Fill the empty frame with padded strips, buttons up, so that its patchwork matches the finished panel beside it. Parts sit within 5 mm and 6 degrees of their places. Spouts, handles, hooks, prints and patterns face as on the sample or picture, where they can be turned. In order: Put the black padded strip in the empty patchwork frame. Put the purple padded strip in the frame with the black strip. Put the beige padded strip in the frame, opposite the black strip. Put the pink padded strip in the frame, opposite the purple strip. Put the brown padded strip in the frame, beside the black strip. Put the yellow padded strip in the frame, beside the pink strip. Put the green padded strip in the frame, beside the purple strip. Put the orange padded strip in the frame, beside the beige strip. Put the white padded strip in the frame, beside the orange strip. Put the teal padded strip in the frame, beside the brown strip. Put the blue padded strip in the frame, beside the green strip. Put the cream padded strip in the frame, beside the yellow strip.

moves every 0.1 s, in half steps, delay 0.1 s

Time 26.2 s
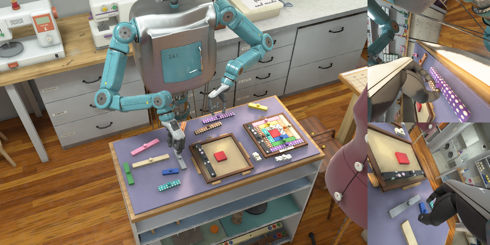C546 R480800504485599491564502423023t515521624i515573626m507543574e406771553 L529809569512584447597500522023t515479625i515427625m506456575e590771654

R543516492523516472500
R543514492521518471500
R542512494521518471500
R544508494521516471500
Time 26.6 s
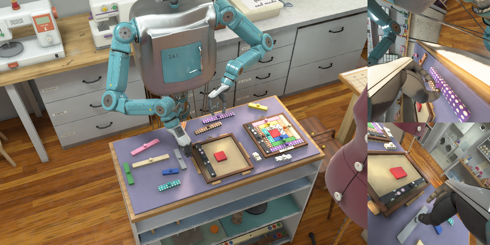C546 R490803503506600508554504416023t515521624i515573626m507543574e413774554 L529809569512584447597500522023t515479625i515427625m506456575e590771654

R544504494519516471500
R542502494519516471500
R542502494517516470500
R542504494515516469500e519512511
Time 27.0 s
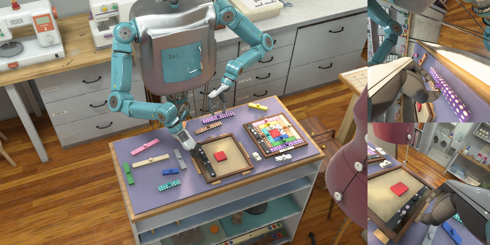C546 R501803502531593521543506410023t515521624i515573626m507543574e419777556 L529809569512584447597500522023t515479625i515427625m506456575e590771654

R539508497514516471500
R535514497513514475500
R526518499509510480500
R515516499504506489500
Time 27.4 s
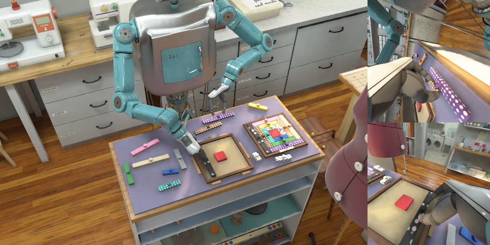C546 R508805502547585525537507407023t515521624i515573626m507543574e422779559 L529809569512584447597500522023t515479625i515427625m506456575e590772654

R504510499
R501504498501502498500
hold
hold
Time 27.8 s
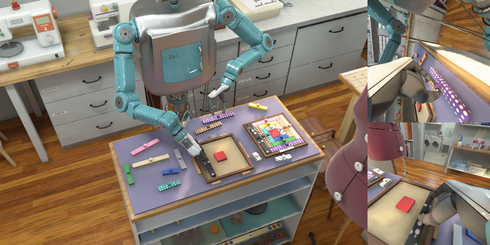C546 R509807502549583525535507407023t515521624i515573626m507543574e423780560 L529809569512584447597500522023t515479625i515427625m506456575e590772654

R500506500497500501500t500502500i500498500
R501514498t500506500i500494500
R503520499i500494500
R502518501t500505500i500494500
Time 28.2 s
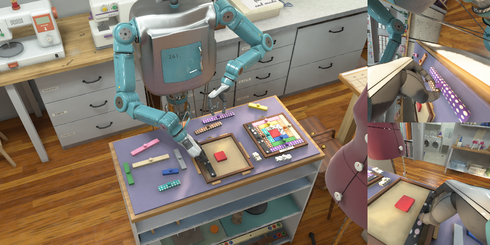C546 R509809501549584524535506407016t515525624i515569626m507543574e423780560 L529809569512584447597500522023t515479625i515427625m506456575e590772654

R500512500t500505500i500494500
Rt500504500i500494500
R500502500t500505500i501493500
Rt500505500i501493500
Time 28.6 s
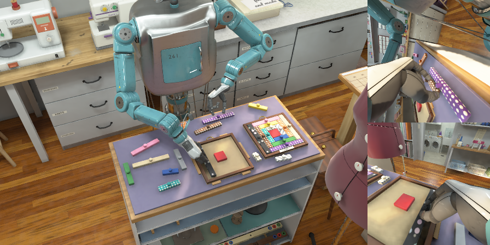C546 R509810501549584524535506407008t515530625i515562626m507543574e423780561 L529809569512584447597500522023t515479625i515427625m506456575e590772654

Rt500505500i501493500
Rt499505500i500498500
Rt499502500i500496499
Rt500506498i501491497m500500499
Rt500511496i502486495m500500497
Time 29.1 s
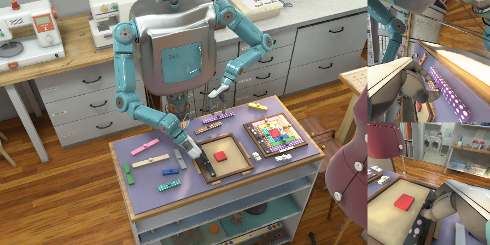C546 R509810501549584524535506407003t516533625i516558626m507543572e423781561 L529809569512584447597500522023t515479625i515427625m506456575e590772654

Rt501513495i503484494
Rm500500497
Rt500510497i502489496m500500497
Rt500506499i501492498m500500497
R500492500m500500497
R500482500t500508498m500500497
R501462498498500499500t500508498m500500497
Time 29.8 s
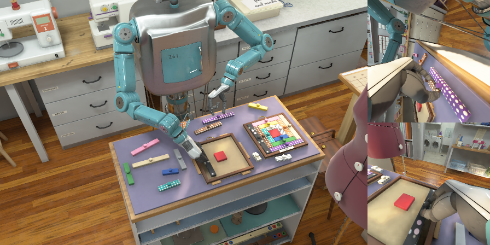C546 R509809501549584524535506407004t516532625i516557626m507543568e423780560 L529809569512584447597500522023t515479625i515427625m506456575e590772654

R501450498i501493498
R497458497496500499500m500501498
R492474493497500497500
R489492490496502494500
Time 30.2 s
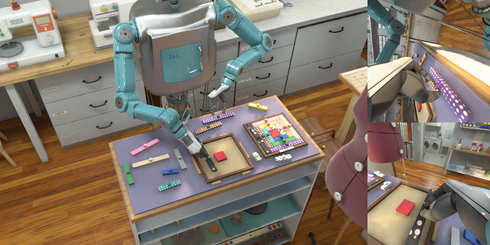C546 R508801501550584522535504407004t515532625i516558626m507544565e422779559 L529809569512584447597500522023t515479625i515427625m506456575e590772654

R489502490494502494500
R492518493495502496500
R495530496
R499530497
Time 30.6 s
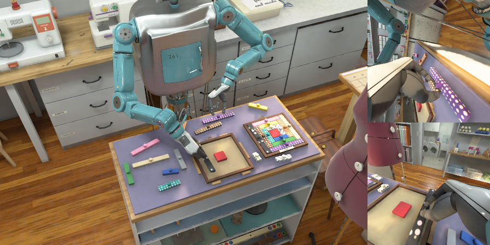C546 R507803499553583519534500406004t515532625i516558626m507545565e420780561 L529809569512584447597500522023t515479625i515427625m506456575e590772654

R500522500
R500510500
hold
hold
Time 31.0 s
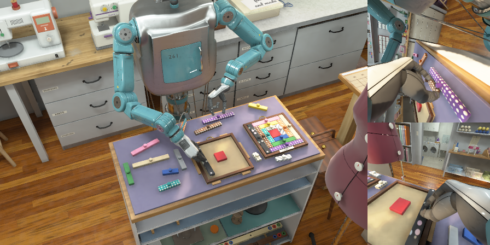C546 R507807499553583519534500406004t515532625i516558626m507545565e420781561 L529809569512584447597500522023t515479625i515427625m506456575e590772654

R501502498500504500500 L500510500t500496500i500502500
R501506498502510501500 L500518500t500493500i500505500
R500510500 L500520500498502499500
R500512500 L502518501t500495500i500505500
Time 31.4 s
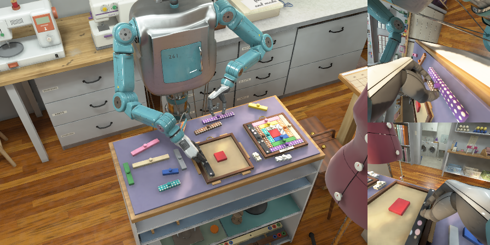C546 R507808498553583518530501405004t515532625i516558626m507545565e421782562 L529812569512584447597500522017t515475625i515430625m506456575e590772655

R498512499 L502514501t500495500i500505500
R498512499 Lt500496500i500505500
R496512499 Lt500495500i500505500
R496510499 Lt500495500i500505500
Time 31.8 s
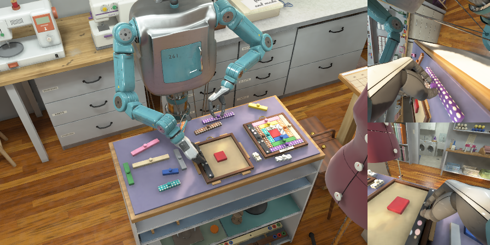C546 R507810498553583518530501405004t515532625i516558626m507545565e421782563 L529814569512584446598500522010t515470625i515435626m506456575e589772655

R496510499 Lt501495500i501506500
R498508499t502508498 Lt501495500i501506500
Lt501500500i501507500
Li501507499
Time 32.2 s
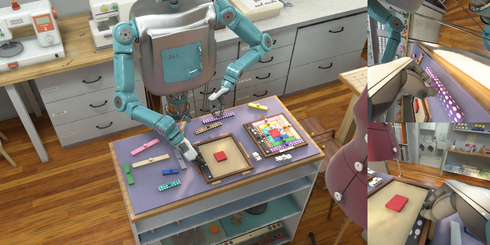C546 R506812498553583517530501405004t516532625i516558626m507545565e421782563 L529813569512584446598500522004t515467625i516439626m506456575e589772655

Lt501495499i501504499
Lt501489497i501508497m500500498
Rt501510497i501491497 Lt501483495i502512495m500500497
Rt501508498i501493498 Lt501483495i502514495
Rt501507498i501494498 Lm500500497
